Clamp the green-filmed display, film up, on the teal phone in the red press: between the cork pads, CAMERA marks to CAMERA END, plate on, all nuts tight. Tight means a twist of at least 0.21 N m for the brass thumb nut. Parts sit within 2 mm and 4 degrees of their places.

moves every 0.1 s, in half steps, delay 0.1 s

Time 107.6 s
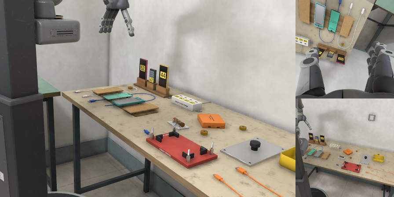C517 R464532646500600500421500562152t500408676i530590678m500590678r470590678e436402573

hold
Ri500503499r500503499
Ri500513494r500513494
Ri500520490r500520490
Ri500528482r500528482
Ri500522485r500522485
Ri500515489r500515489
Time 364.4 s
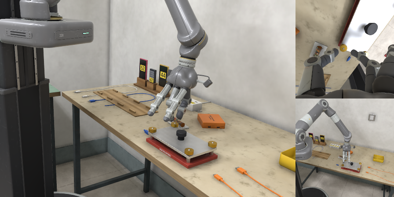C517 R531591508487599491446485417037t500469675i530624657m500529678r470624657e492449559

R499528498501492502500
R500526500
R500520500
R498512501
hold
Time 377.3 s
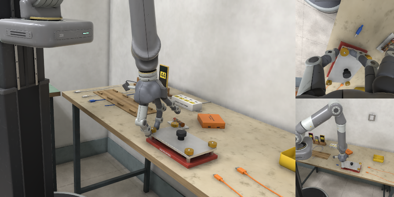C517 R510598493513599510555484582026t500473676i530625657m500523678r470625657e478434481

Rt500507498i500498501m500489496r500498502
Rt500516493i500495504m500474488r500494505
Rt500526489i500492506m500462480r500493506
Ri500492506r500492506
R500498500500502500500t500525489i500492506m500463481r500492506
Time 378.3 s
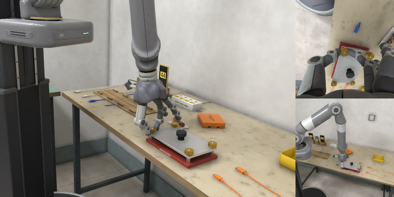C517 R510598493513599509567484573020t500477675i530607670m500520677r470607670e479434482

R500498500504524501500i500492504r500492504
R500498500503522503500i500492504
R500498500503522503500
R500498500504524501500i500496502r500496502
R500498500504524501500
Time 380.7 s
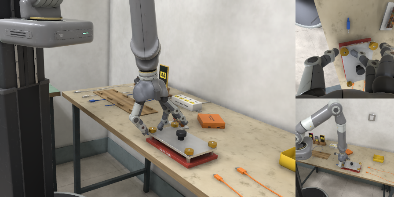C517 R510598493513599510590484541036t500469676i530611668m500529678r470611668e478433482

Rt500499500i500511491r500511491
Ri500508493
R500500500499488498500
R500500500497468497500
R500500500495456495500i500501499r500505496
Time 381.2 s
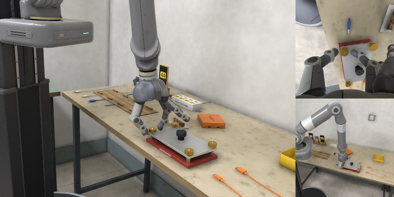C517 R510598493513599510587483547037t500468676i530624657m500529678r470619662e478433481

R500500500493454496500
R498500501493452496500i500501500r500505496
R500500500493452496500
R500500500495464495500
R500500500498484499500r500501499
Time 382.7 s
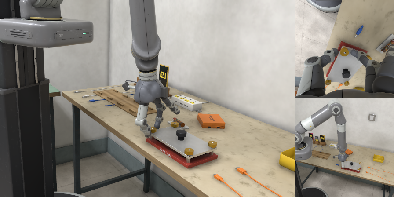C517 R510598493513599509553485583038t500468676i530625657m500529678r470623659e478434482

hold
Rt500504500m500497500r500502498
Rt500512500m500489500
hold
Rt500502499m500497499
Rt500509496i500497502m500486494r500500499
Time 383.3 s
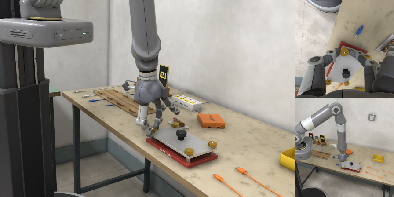C517 R510598493513599509553485583024t500475676i530625657m500522678r470622660e478434482

Rt500519492i500494505m500471487r500497503
R500500500500502500500t500526489i500493506m500463482r500494505
R500498500502510499500i500492506r500493505
R500498500502520501500t500525489i500492506m500464482r500492506
R500498500503524503500i500492506r500493505
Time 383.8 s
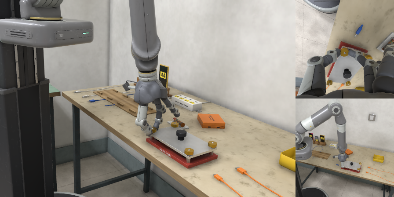C517 R510598493514599509558484580020t500476675i530616664m500520677r470614666e478434482

R500498500505524503500i500492505r500492505
R500498500504524501500i500492505r500495503
R500498500504524501500i500492505r500496503
R500498500502524501500i500492505r500495503
R500498500503524503500i500492505r500496502
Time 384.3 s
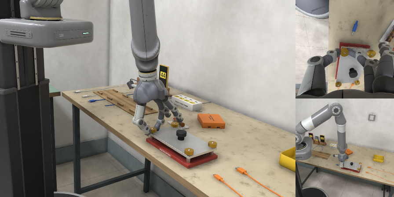C517 R510598493513599510575484564020t500477675i530605671m500520677r470607671e478434481

R500498500505524503500i500494503r500500499
R500498500504524501500i500497501r500499500
R500498500502524501500r500497501
R500498500502522501500i500498501r500494503
R500498500502514501500
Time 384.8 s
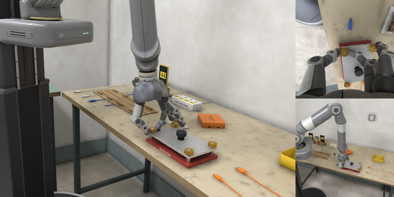C517 R510598493513599509588484546020t500477675i530598675m500520677r470601673e479434482

R500498500502506499500i500497501r500495502
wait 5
R500496500
hold
hold
Rt500519493m500472488
Rt500506498m500490497
Rt500499500m500501500
Rt500498500m500502500
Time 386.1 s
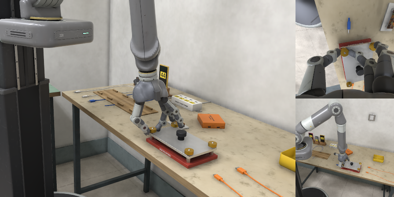C517 R510598493513599510589484542021t500476675i530594676m500521677r470595676e478434482

Rt500497500m500503500
Rt500496500m500503500
Rt500495500i500514493m500505500r500514493
Ri500520489m500505500r500520489
R500500500i500522486r500522486
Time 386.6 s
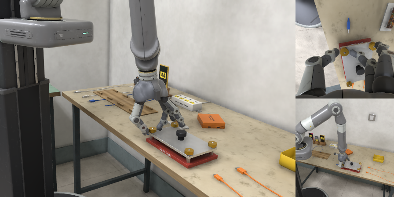C517 R510598493514599510590484541032t500471675i530601673m500526678r470602673e478433481

Ri500516489r500515489
Ri500512491r500511491
Rr500507494
Ri500504497
R500500500500496500500
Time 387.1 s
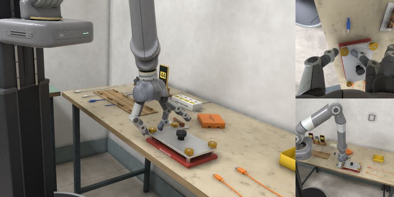C517 R510598493514599510590484541037t500469675i530624658m500529678r470623658e478433481

R500500500500494500500r500501499
R500500500498492501500i500502498
R500500500498492499500i500502498
R500500500499492498500r500501500
R500500500500494500500
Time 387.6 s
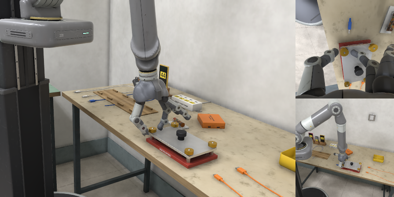C517 R510598493514599509587484547037t500469675i530623659m500529678r470624657e478433482

R500500500500496500500i500503497
hold
hold
hold
hold
hold
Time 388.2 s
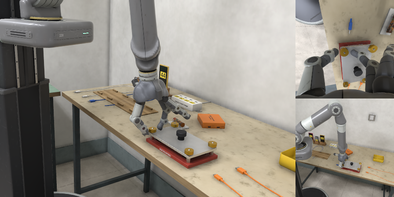C517 R510598493513599510585483549037t500469675i530622659m500529678r470625657e478434481

hold
hold
R500502500
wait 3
Rt500507500i500502498m500493500
Rt500511500m500489500
Rt500511500m500489500
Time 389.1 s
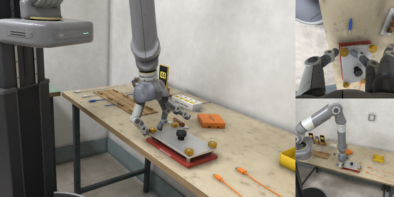C517 R510598493513599510585483549032t500471675i530622659m500526678r470625657e478434481

Rt500502499m500497499
R500500500t500509496i500500499m500486494r500497503
Rt500518492i500497503m500472486r500493506
Rt500524489i500494505m500465481r500492506
Ri500493505m500466483r500492506
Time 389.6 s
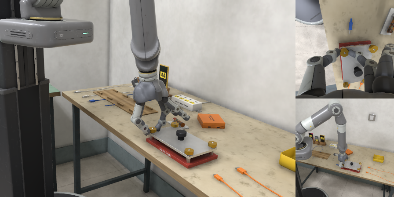C517 R510598493513599510585484549021t500476675i530618663m500520677r470621661e478434481

R500498500500504500500t500525489i500493505m500464482r500492506
R500498500502512499500t500524490i500494504r500492505
R500498500502518501500i500493505r500492505
R500498500502520501500i500493505r500492505
R500498500502522501500r500492505
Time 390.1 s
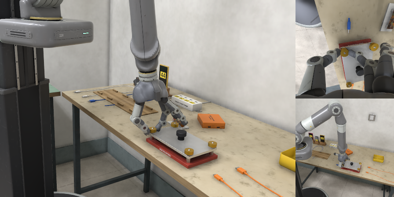C517 R510598493513599510590484541020t500476675i530609670m500520677r470608669e478434481

R500498500502522501500i500500499r500492505
R500498500503522503500r500492504
R500498500503522503500
R500498500502516501500r500495502
R501498498502508499500
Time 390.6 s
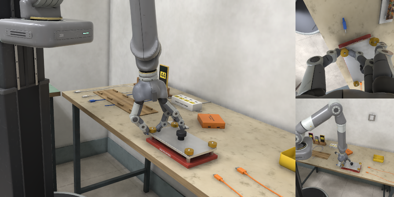C517 R510598493513599509596485523021t500476675i530602674m500521677r470598675e479434482

hold
hold
R500500500500500500500
hold
hold
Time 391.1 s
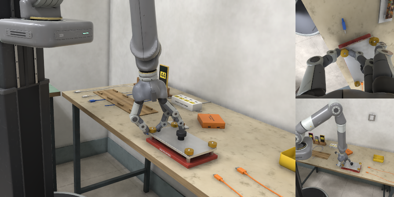C517 R510598494513599510596485522021t500476675i530602674m500521677r470596676e478434482

hold
R500500500500500500500
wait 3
Rt500517494i500504497m500473489
R501498498500504500500t500505499i500501499m500492498
R501498496t500499500i500501500m500501500
Rt500498500m500502500
R501500498501502498500t500497499m500503499
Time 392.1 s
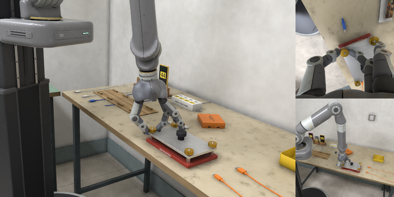C517 R510598493513599509597486521024t500475675i530600675m500523678r470596676e479433482

Rt500496499m500503499
Rt500496500i500505497m500504500r500505497
Ri500506497r500507497
R500500500i500513491m500503501r500515492
Ri500509494r500516490
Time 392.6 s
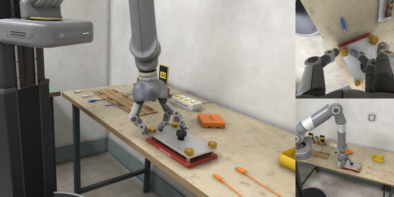C517 R510598493514599510597484520033t500470675i530607671m500527677r470601673e478434481

R500494500t500499501i500513490m500502501r500516489
R500474500i500508493r500514490
R503454495498498501500t500499501i500507495r500510493
R515444477498490501500i500507494r500506495
R528446459498480501500
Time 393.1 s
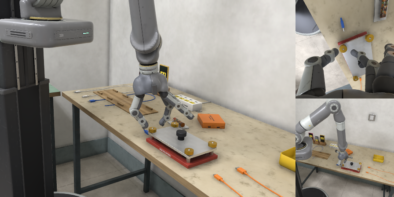C517 R511591492514599509596485522037t500469676i530619662m500529678r470623659e475429482

R542464441496470499500r500502498
R548482433495466497500i500502498r500504496
R550494433495464497500
R550498431495464497500
R548502431497464497500
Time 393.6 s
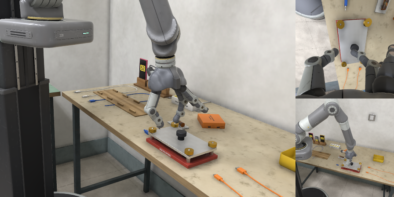C517 R522584475512599509585485551037t500469676i530624657m500529678r470622660e466428473

R548506433497466495500r500503497
R546512434497468495500
R542518441497470495500
R530524459497478497500
R518526474497488497500r500503497
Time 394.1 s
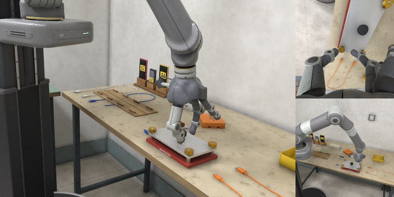C517 R535587458513599510565484575037t500469676i530624657m500529678r470621660e464440459

R508518490498494499500
hold
Rr500503497
R500498500
R500500500r500503497
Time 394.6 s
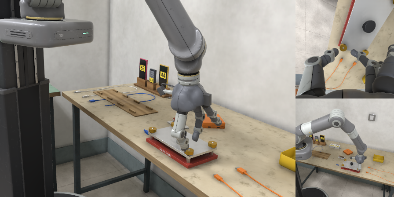C517 R536590455513599510561484578037t500469676i530624657m500529678r470619662e466445457

R500506500500506500500r500503497
R500514500502510499500r500503497
R500524500502510499500r500507494
R500532500500506500500
R501528502500504500500r500507494
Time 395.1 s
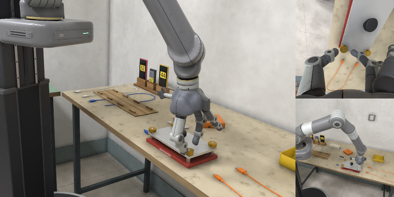C517 R536594455514599510566484573037t500469676i530624657m500529678r470620662e467447457

R501520502
R498510501500500500500
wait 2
Rt500501500m500499500
Rt500510500m500490500
Rt500509500m500491500
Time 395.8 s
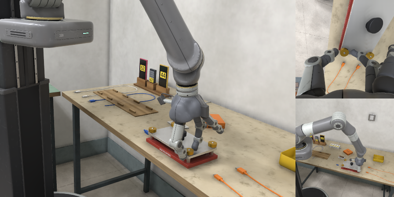C517 R536598456514599510567484573036t500469676i530624657m500528678r470625657e469450457

Rt500508498i500498502m500489497r500498501
Rt500516494i500493506m500477490r500495504
Rt500524489m500464482r500492506
Rt500525489i500492506m500464481r500492506
R500498500500506500500t500526489i500492506m500463481r500492506
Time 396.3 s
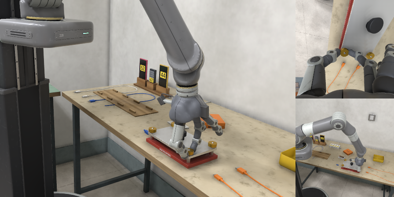C517 R536598456513599510567484573021t500476675i530619662m500520677r470619662e469450457

R500498500502516501500i500492506r500492505
R500498500503522503500i500492505r500492505
R502498499503524503500i500492505r500492505
R500498500504524501500i500492505r500492505
R500498500504524501500i500492505r500492504
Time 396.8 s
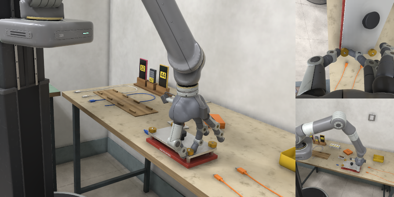C517 R536598455513599509578484560020t500477675i530607670m500520677r470607669e470450458

R500498500502524501500i500492505r500492504
R502498499502524501500i500494503r500493504
R502498499502524501500
R500498500505524503500r500495503
R500498500505524503500i500498501
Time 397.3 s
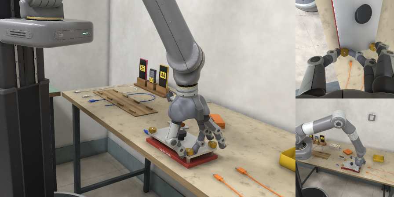C517 R536598455513599509590484541020t500477675i530598675m500521677r470597675e472449460

R500498500502524501500
R500498500502518501500i500497501r500499500
hold
hold
Rt500518493m500473488
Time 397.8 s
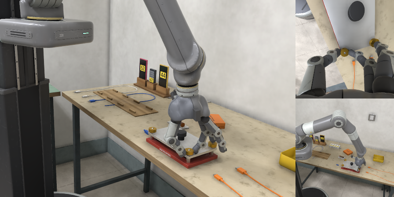C517 R536598455513599510595485529021t500477675i530594676m500521677r470594676e472448461

R500498500500504500500t500505498i500501500m500492497
Rt500499500m500501500
Rt500498500m500502500
Rt500497500m500503500
R501498502t500496500i500502499m500504500r500502499
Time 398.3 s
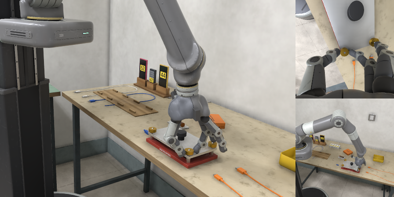C517 R536598455513599510595485527026t500474675i530595676m500523678r470594676e472448461

Rt500494500i500515492m500506500r500516492
R500500500i500520488r500520489
Rt500497500i500520487
Ri500514490r500516489
Ri500511491r500512491
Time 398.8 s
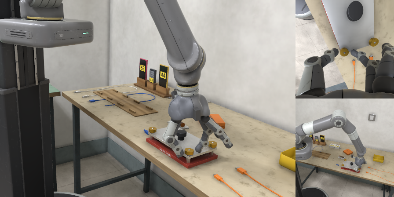C517 R536598455513599510595485527038t500468676i530615665m500529678r470613666e472448461

Rr500509493
R500494500i500504496
R500476500r500502498
R501456502500506500500
R506446507500524500500
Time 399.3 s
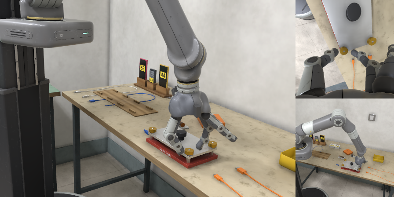C517 R536594455513599510595485526038t500468676i530624657m500530678r470623658e472446461

R513448511498546501500r500503497
R519464516496566501500
R524480518496580501500
R524490520496584501500
R524494520496584501500
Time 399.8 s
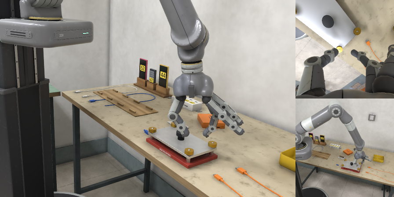C517 R541584459516599499594485471038t500468676i530624657m500530678r470622659e476435477

R524498520496584501500
R526500518497584503500
R526500518497584503500
R526500520497586505500
R526502520497584505500
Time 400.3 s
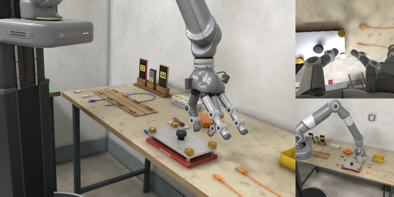C517 R548584464507599487543485411038t500468676i530624657m500530678r470622659e490437503

R527504517497584505500
R527506515497584505500
R525508516499582504500
R523512515501574502500
R520516511501564502500
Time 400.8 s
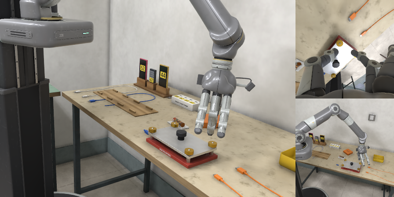C517 R555585469491599487466485407038t500468676i530624657m500530678r470622659e500450521

R513524509501546502500
R508526506500528500500
R502516501500512500500
hold
R499500498500500500500
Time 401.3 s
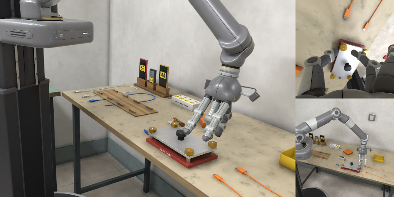C517 R557590470486599491439484423038t500468676i530624657m500530678r470622659e504461523

R500500500
hold
hold
R500502500499506498500
R500504500498512499500
R498506501498518499500
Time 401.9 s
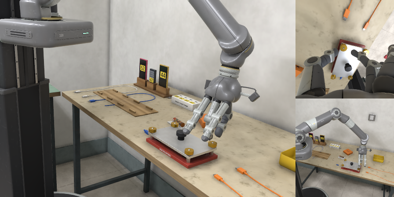C517 R557590470487599491436484425038t500468676i530624657m500530678r470622659e504461523

R500506500497524497500
R499506498497526497500
R499510498498522499500
R498520501498514499500
R498528501498508501500
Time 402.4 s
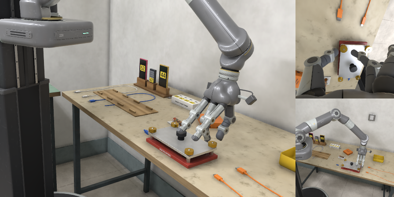C517 R557593470487599491422484440038t500468676i530624657m500530678r470622659e505464525

R500526500500504500500
R499520498
R499510498
R500502500
hold
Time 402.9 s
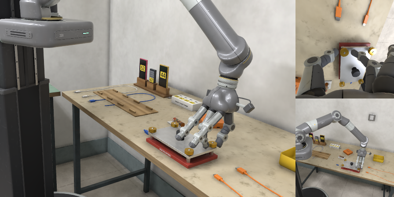C517 R557598470486599491420484442038t500468676i530624657m500530678r470622659e506468524

hold
R500500500t500504500m500496500r500502498
Rt500511500m500489500
Rt500511500m500489500
Rt500501500m500499500r500503497
Rt500507498i500497503m500489496r500502498
